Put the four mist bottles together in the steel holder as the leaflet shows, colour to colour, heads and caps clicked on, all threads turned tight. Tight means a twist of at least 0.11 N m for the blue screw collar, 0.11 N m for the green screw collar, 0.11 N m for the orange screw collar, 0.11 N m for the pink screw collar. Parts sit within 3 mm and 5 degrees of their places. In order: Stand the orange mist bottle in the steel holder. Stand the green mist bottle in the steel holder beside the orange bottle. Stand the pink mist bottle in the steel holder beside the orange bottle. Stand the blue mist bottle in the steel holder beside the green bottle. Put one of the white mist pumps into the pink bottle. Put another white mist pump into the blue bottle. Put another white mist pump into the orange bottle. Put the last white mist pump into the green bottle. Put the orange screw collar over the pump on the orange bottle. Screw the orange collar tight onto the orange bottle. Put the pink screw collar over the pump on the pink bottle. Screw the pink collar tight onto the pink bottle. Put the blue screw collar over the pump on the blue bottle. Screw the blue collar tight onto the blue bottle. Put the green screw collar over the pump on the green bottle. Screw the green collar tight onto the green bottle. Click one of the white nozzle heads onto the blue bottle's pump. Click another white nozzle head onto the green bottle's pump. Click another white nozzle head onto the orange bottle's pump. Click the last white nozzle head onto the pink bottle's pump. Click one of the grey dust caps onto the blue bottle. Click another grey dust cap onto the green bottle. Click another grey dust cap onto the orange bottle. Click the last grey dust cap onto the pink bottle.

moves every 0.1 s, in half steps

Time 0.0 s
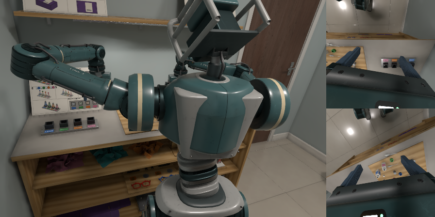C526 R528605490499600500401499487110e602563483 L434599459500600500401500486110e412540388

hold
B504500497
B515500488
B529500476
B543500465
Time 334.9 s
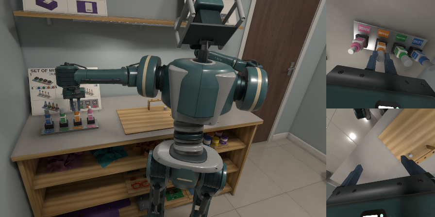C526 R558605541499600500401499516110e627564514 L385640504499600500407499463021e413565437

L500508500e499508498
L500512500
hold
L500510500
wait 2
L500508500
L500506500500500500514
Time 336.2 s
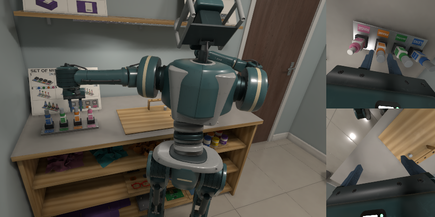C526 R558605541499600500401499516110e627564514 L385640504499600500407499463039e413566437

L507448504
L536440517
L569450534
L596478549e494502522
L613504559e489508538
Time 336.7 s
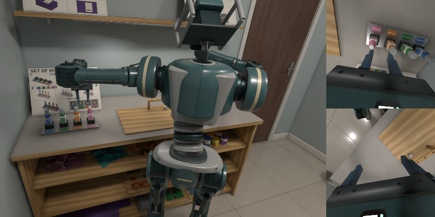C526 R558605541499600500401499516110e627564514 L398629511499600500407499462039e413565438

L620518561
L622520563
L622520563
L620520563
L620520561
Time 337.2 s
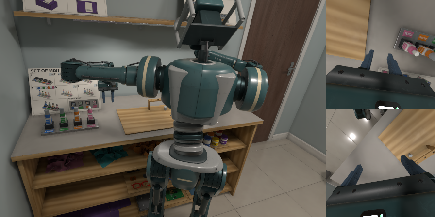C526 R558605541499600500401499516110e627564514 L429634528498600500407498463039e410565457

L620518561
L620518561501500498500
L620518561
L620520561499500498500
L620518561e550512619
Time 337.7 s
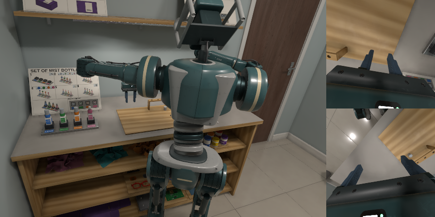C526 R558605541499600500401499516110e627564514 L461639545499600500407499462039e415569487

L620520563e562510616
L620518563e575510613
L622518563
L620518561
L610518558501500498500
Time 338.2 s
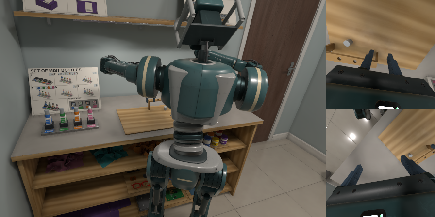C526 R558605541499600500401499517110e627564514 L492644562499600499407499462039e435573516

L601516552
L589514547
L575516540
L551518528
L531518517e535504516
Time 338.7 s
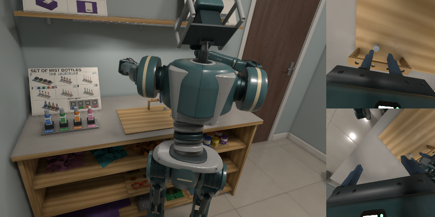C526 R558605541499600500401499517110e627564514 L514648573500600500407499462039e456577529

L517512510
L508506506
L502504501
L500502500
hold
